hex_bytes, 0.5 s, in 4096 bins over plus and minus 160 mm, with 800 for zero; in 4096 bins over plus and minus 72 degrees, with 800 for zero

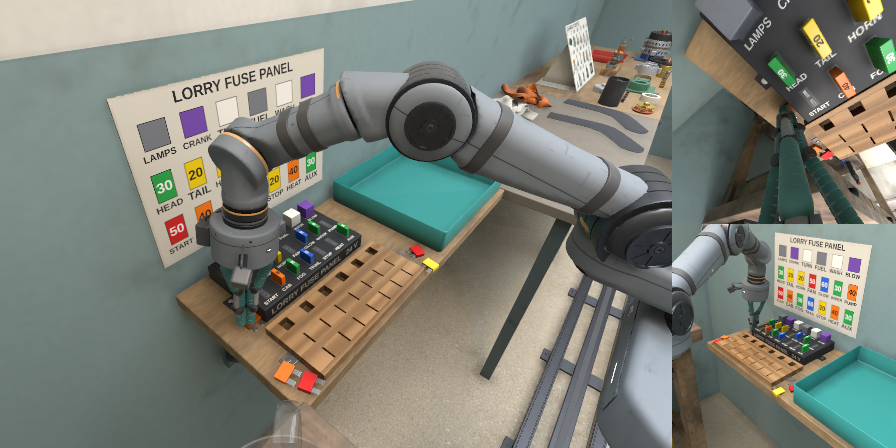R -139 520 408, -9 99 -11, 63 15 76, 2. Base. Camera 542, 2 61 79, 100 -3 0

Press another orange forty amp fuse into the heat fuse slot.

7A37D78377F97C56B0FDB800800800
